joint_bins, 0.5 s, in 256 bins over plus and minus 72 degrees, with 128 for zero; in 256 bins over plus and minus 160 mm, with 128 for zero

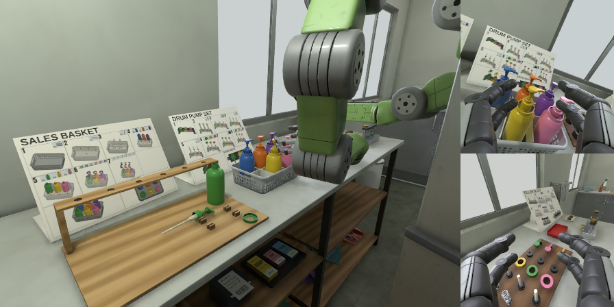R joints 2 -27 76 36 98 39 -22, 655 -346 1062, 80 -55 -25, -57 -82 0, 68, tips 19 -42 147, 18 42 147, -18 42 147, -18 -42 147. L joints -61 -34 39 80 67 86 -1, 453 22 1042, 98 20 -7, 21 -91 35, 65, tips 18 40 147, 18 -40 146, -18 -41 146, -18 41 146. Torso joints 837. Base. Camera -284 589 1276, 86 -40 -31, -42 -91 0

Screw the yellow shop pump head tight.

126 127 127 130 126 130 130 137 128 128 128 128 128 128 128 128 128 128 128 128 150 106 139 158 195 89 142 131 128 128 128 128 128 128 128 128 128 128 128 128 128 128 128 128
